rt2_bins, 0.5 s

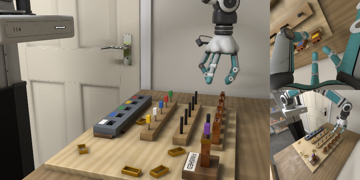R 676 341 134, -1 -1 -100, 98 22 -1, 48, tips 0 -38 146, 112 -37 129, 17 24 147, -17 24 147, -112 -37 129. Base. Camera 853 -639 343, -44 86 -25, 89 46 -1

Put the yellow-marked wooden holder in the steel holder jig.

0 136 128 109 128 127 114 209 128 133 128 128 128 128 128 127 128 128 127 128 128 128 128 128 128 128
